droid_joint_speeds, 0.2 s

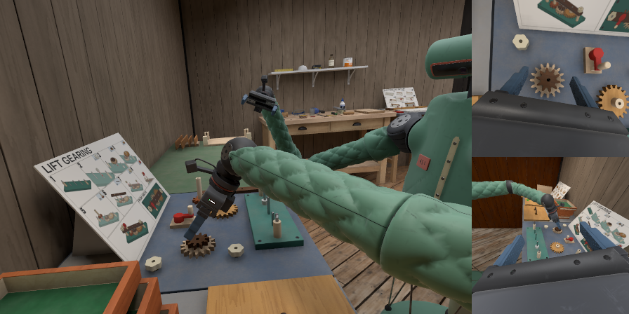R joints 51 40 -8 117 -72 72 -40, 683 -212 316, 22 96 -17, 91 -14 39, 110. L joints 94 48 -87 106 -115 72 53, 882 203 69, 58 -8 -81, -14 -99 0, 83. Torso joints 481. Base. Camera 760 763 380, 2 -97 -25, -100 0 -7

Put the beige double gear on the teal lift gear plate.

[0.00, 0.00, 0.00, 0.00, 0.00, 0.00, 0.00, 0.00, -0.08, 0.01, -0.02, 0.00, -0.08, -0.06, 0.02, 0.25, 0.000, 0.000, 0.000, 0.00]
